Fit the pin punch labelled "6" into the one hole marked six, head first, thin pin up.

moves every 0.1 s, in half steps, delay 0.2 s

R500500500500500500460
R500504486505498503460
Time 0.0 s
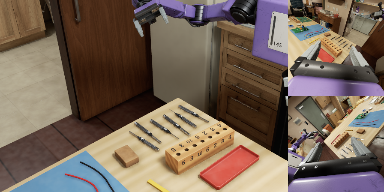C533 R500640577519518404409541489094e553667670 L592652479406524523524502597094e727644473

R498512462511496508460
R496522440523492515468
R497530432529488520500
R497532432536486525500
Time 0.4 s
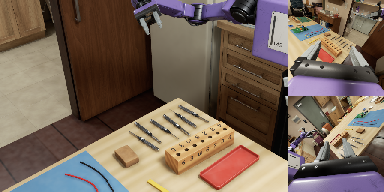C533 R500642573521524405408538490022e550664669 L592652479406524522524503597094e727644473

R498534434539486526500
R496536436541486528500
R496538436539486526500
R494540438539486526500
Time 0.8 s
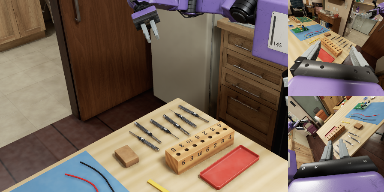C533 R499647563523543413405529489022e543654667 L592652479406524522524502597094e727644473

R494542438539486526500
R495542440541486528500
R493542440539486528500
R493544442539486528500
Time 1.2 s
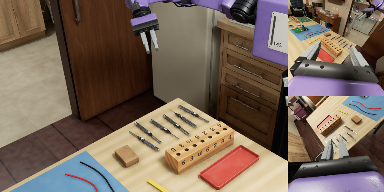C533 R498653553522565427403517486022e535638660 L592652479406524522524503597094e727644473

R493544444539486526500
R493546444539486526500
R493546446539486528500
R492548447539486528500
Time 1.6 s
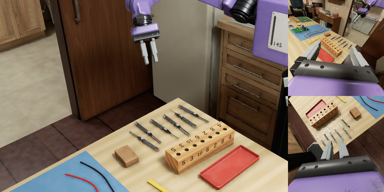C533 R497661543516582445402506480022e530623648 L592652479406524522524502597094e727644473

R492548449539486528500
R492550451541486526500
R490550451539484526500
R490550453539484528500
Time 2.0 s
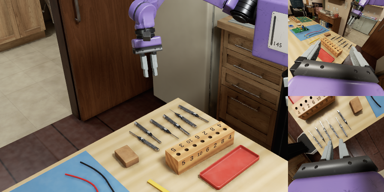C533 R495669534507594467404497472022e527612631 L592652479406524522524502597094e727644473

R491552455539484528500
R491552457539486528500
R491554459539486528500
R490556461539486528500
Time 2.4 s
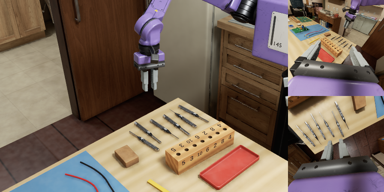C533 R494677527494599489408490462022e528607611 L592652479406525522524502597094e727644473

R490558463539486526500
R491560467539484526500
R491560471539484526500
R490562477537486527500
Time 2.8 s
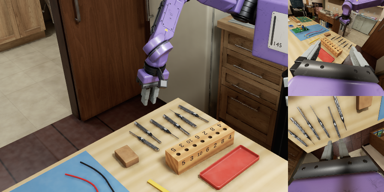C533 R492687520479597510413487452022e532607592 L592652479406525522524502597094e727644473

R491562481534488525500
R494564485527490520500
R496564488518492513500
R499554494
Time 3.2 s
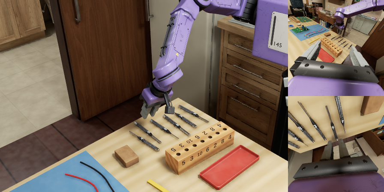C533 R490697516465589528419486442022e537614575 L592652479406524522524502597094e727644473

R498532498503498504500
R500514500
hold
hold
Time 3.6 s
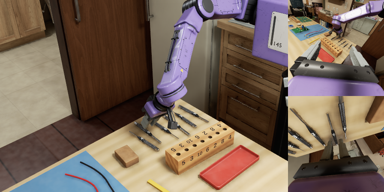C533 R490705515460586532422486439022e540622568 L592652479406524523524502597094e727644473

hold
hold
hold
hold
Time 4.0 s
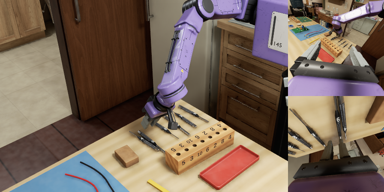C533 R490705515460586532422486439022e540622568 L592652479406524523524502597094e727644473

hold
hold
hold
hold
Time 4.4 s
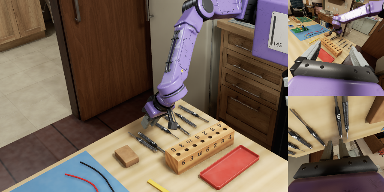C533 R490705515460586532422486439022e540622568 L592652479406524523524502597094e727644473

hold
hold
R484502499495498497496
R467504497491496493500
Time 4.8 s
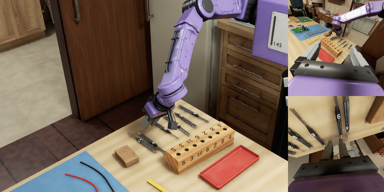C533 R490705515460586532422486439022e540622568 L592652479406524523524502597094e727644473

R457510499488494490500
R460516500486494490500
R470520501489494492500
R484522501491496493500
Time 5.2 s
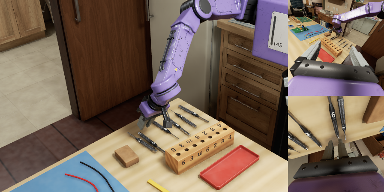C533 R485706515463589528422487438018e538623569 L592652479406524523524502597094e727644473

R494522499
R500522498
R503520495
R509516493
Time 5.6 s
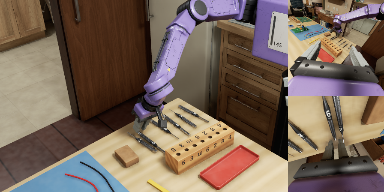C533 R483710515465591522423486437018e535627572 L592652479406524523524502597094e727644473

R516510487
R521506482
R526504476
R530502471
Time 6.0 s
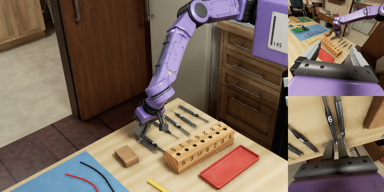C533 R484712513465591522423486437018e536628570 L592652479406524523524502597094e727644473

R531500469
R533500466
R531500467
R531500467
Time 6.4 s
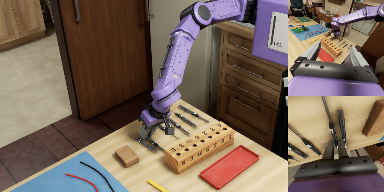C533 R489713509465591522423486437018e538629568 L592652479406524523524502597094e727644473

R526500472
R522502474
R514502484
hold
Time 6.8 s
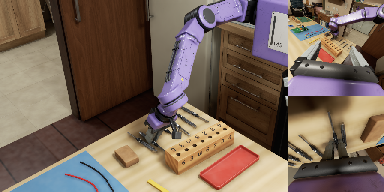C533 R494713503465591522423486437018e541631563 L592652479406524523524502597094e727644473

hold
hold
R500500502500500500482
hold
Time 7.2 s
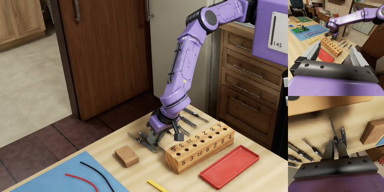C533 R495713502465591522423486437018e542632562 L592652479406524523524502597094e727644473

hold
hold
R500500500
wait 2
R502476498496500499500
R504454497491502497500
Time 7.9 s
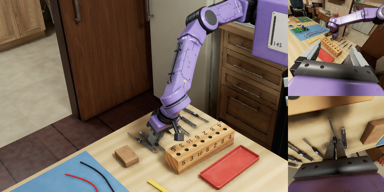C533 R495713502465591522423486437010e542632562 L592652479406524523524502597094e727644473

R505428493483506495500
R509420493472510490500
R514418488464514488500
R520420485459514484500
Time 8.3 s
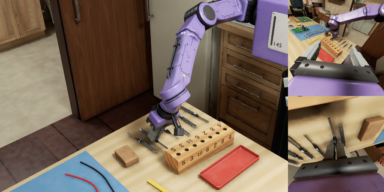C533 R495707501467592519422485439010e541627565 L592652478406524523524502597094e727644473

R525426482457516485500e472444567
R529432479457516485500
R535438478457516485500
R539444478457516483500
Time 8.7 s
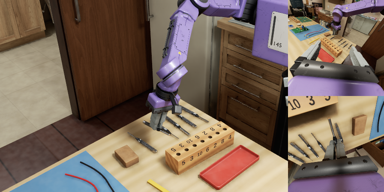C533 R498694499474597501417478449010e536617575 L592652479406524523524502597094e727644473

R539450480457516483500
R541456479457516483500
R541460479455516485500
R544464481455514485500
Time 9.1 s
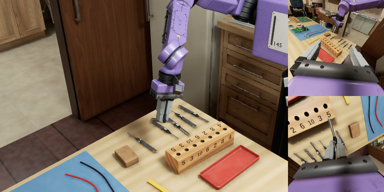C533 R505684495483595476410475465010e531611589 L592652479406524523524502597094e727644473

R544468483455514485500
R544472483457514485500
R542478485457516485500
R542480485457516485500
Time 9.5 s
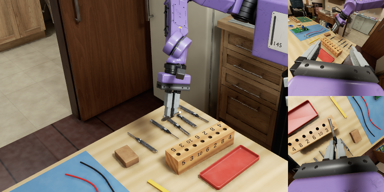C533 R511679492487589456406475478010e528611597 L592652479406524523524502597094e727644473

R544484487457516483500
R545486489455516483500
R545492489455514483500
R547496490457514485500
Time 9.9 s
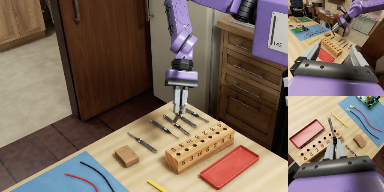C533 R518675489489577437402479492010e526612605 L592652479406524523524502597094e727644473

R547502490457514485500
R547506492457514485500
R545510491459514484500
R539512492461512486500
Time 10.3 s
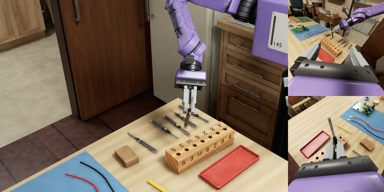C533 R526675487488558419401489506010e522620612 L592652479406524523524502597094e727644473

R535522490470510489500
R533530489479508493500
R523526490
R513516494
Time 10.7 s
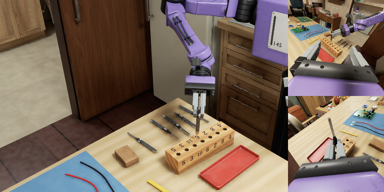C533 R532677486487543411401497514010e520632614 L592652479406525523524502597094e727644473

hold
hold
hold
hold
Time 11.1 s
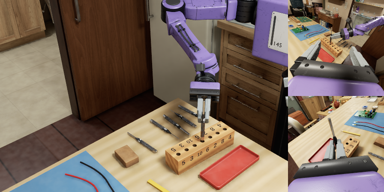C533 R535680484485539409401500516010e519638612 L592652479406524523524502597094e727644473

R502504500
R502510500502500498500
R500514502
R500516502
R500518502
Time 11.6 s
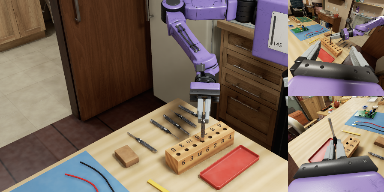C533 R535681484485539409401500516010e519639612 L592652479406524523524502597094e727644473

R500522500
R500526500
R500530500
R502534500
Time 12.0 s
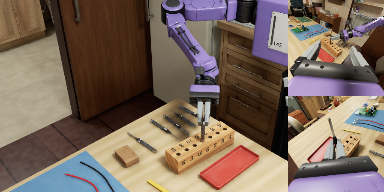C533 R535684485486540409401500516010e519641612 L592652479406524523524502597094e727644473

R500534500
R500536502
R500532502
R502528502
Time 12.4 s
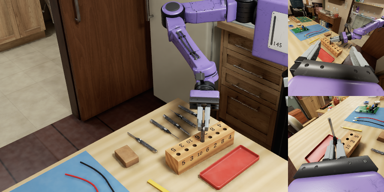C533 R535689484486540409401500516010e520644611 L592652479406524523524502597094e727644473

R500522500
R500514500
hold
hold
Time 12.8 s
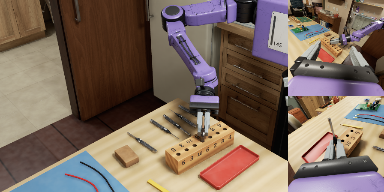C533 R535695485486540409401500516010e520648611 L592652479406524523524502597094e727644473

hold
hold
R500504500502500500532
hold
R500502500
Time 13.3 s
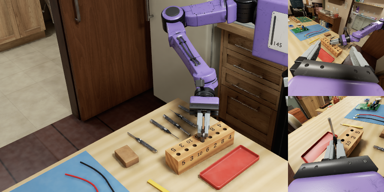C533 R535695485486539409401500516010e520648611 L592652479406524523524502597094e727644473

hold
R501496508
R503490518
R505480534
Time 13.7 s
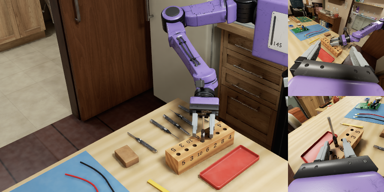C533 R535695485486540409401500516042e520648611 L592652479406524523524502597094e727644473

R508466551
R510450565
R512436573
R512426573
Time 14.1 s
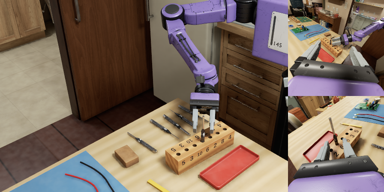C533 R536692490486540409401500516042e520645618 L592652479406524523524502597094e727644473

R511426567
R509430557
R507440545
R505454532
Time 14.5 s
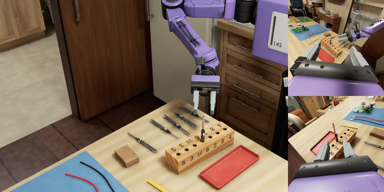C533 R538681501485540409401500516042e521640628 L592652479406524523524502597094e727644473

hold
hold
hold
R500498500
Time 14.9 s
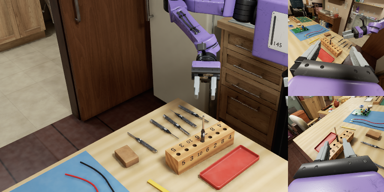C533 R539673507486540409401500516042e523636636 L592652479406524523524502597094e727644473

hold
hold
hold
hold
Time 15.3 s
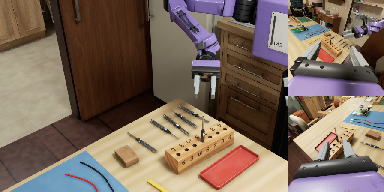C533 R539673507486540409401500516042e523636636 L592652479406524523524502597094e727644473

hold
hold
hold
hold
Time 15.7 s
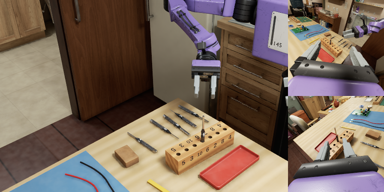C533 R539673507486540409401500516042e523636636 L592652479406524523524502597094e727644473

hold
hold
hold
hold
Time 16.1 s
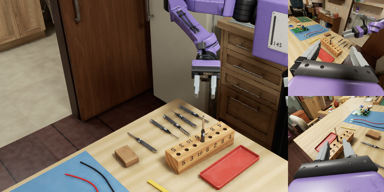C533 R539673507486540409401500516042e523636636 L592652479406524523524502597094e727644473

done
